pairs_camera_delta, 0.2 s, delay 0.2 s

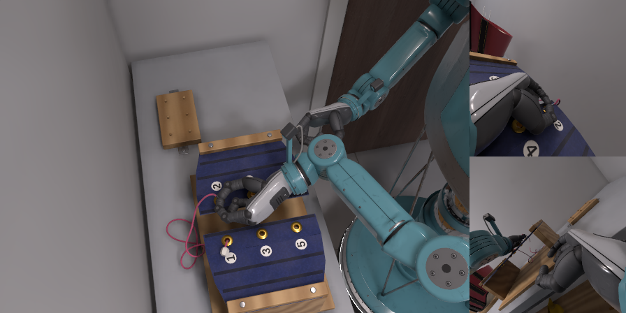R 178 -16 1011, -20 84 -50, -98 -16 13, 12, tips 18 28 107, 17 66 108, 6 44 74. L -34 83 872, -90 1 43, 23 -83 50, 0, tips 18 -38 107, 19 -50 108, 7 -45 63. Base. Camera 1674, -3 -52 -85

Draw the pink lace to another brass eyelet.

R: position x=-1 y=+0 z=+0 grip=+1 thumb thumb_x=+0 thumb_y=+0 thumb_z=+0 index index_x=+0 index_y=+0 index_z=+0 middle middle_x=+0 middle_y=+0 middle_z=+0 | L: position x=-1 y=-5 z=-6 rotation rx=+0.1 ry=+0.0 rz=+0.0 grip=+1 thumb thumb_x=+2 thumb_y=-19 thumb_z=-12 index index_x=+3 index_y=+16 index_z=-12 middle middle_x=+0 middle_y=+0 middle_z=+1
